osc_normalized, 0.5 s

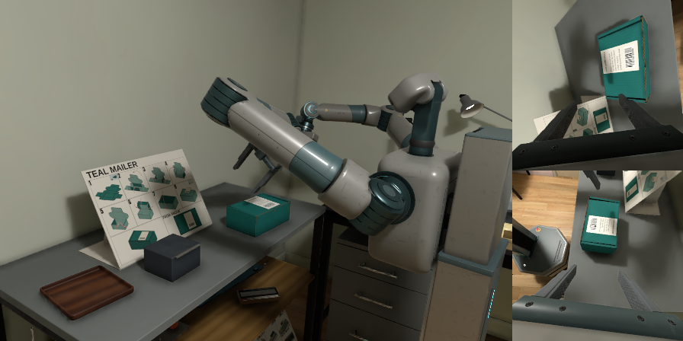R 606 -215 952, -1 44 -90, 100 2 0, 100. L 604 74 974, 61 1 -79, -79 -2 -61, 100. Camera -250 1096 1369, 60 -75 -27, -77 -63 5

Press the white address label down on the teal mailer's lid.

[-0.003, 0.008, 0.003, 0.000, 0.000, 0.000, -0.57, -0.010, 0.009, -0.002, 0.000, 0.000, 0.000, -0.57]
